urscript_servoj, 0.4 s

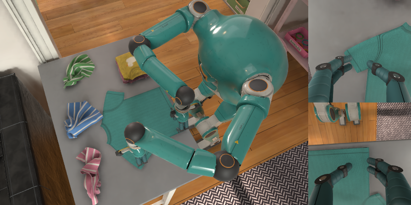R joints 126 18 -74 98 90 -92 17, 365 137 756, 1 -1 -100, 0 100 -1, 34, tips 0 -26 146, 12 25 147, -12 25 147. L joints 116 66 -76 91 -85 88 -38, 582 202 756, 0 0 -100, 0 -100 0, 34, tips 0 26 145, 12 -25 146, -12 -25 146. Torso joints 274. Base. Camera 662 507 1740, -21 -45 -87, -91 41 2
servoj([2.1910, 0.3143, -1.2942, 1.7085, 1.5743, -1.6126, 0.2979]) # right
rq_move(186) # right
set_thumb([0.000, -0.026, 0.146]) # right
set_index([0.012, 0.025, 0.147]) # right
set_middle([-0.012, 0.025, 0.147]) # right
servoj([2.0232, 1.1526, -1.3215, 1.5911, -1.4913, 1.5333, -0.6709]) # left
rq_move(187) # left
set_thumb([0.000, 0.026, 0.145]) # left
set_index([0.012, -0.025, 0.146]) # left
set_middle([-0.012, -0.025, 0.146]) # left
set_torso([0.274])
set_base([0.000, 0.000, 0.0000])

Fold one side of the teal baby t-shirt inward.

servoj([2.1817, 0.3133, -1.3015, 1.7091, 1.5636, -1.6049, 0.2969]) # right
servoj([2.0143, 1.1520, -1.3235, 1.5906, -1.4976, 1.5248, -0.6725]) # left
rq_move(186) # left
